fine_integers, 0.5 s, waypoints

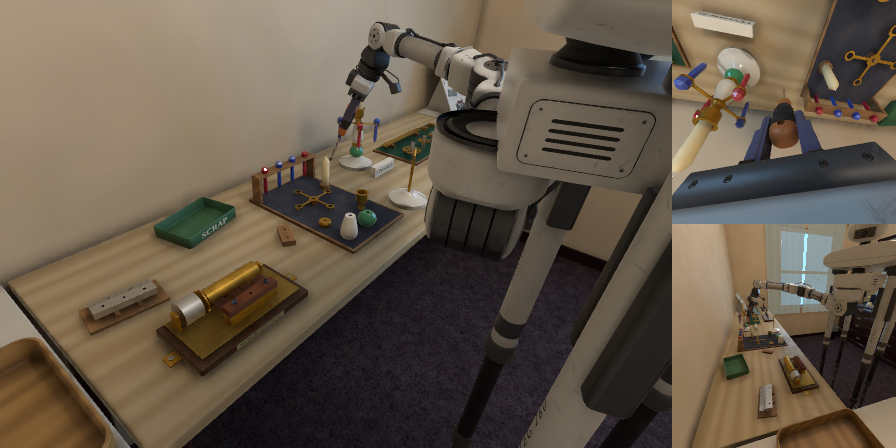R 585 -619 1010, 37 -10 -92, -3 99 -12, 31. Base. Camera 277 458 1348, 25 -81 -54, -95 -32 5
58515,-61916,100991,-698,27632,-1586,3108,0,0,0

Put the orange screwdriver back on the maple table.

58308,-63042,96332,3493,27179,-801,137,-13,-5,1
